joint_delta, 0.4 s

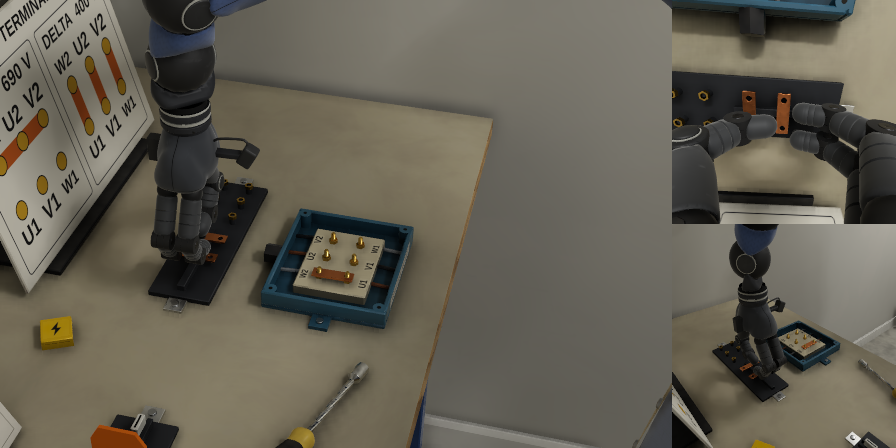R joints 107 22 -116 93 -70 14 44, 815 -70 840, -1 0 -100, -44 90 0, 13, tips 0 -18 158, 15 17 160, -15 17 160. Torso joints 592. Base. Camera -25 680 1718, 50 -62 -60, -77 -64 2

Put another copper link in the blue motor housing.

R488500498501508484507501t500500500i500500500m500500500 B500500500
